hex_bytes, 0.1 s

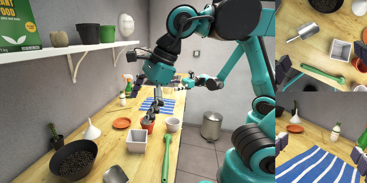R 207 318 875, -98 7 -21, -21 -1 98, 116. L -8 203 368, -43 90 7, -30 -22 93, 116. Camera 470, -2 37 93, 100 5 0

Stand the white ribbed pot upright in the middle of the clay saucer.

8027A181A8017D980708D800800800800800800001
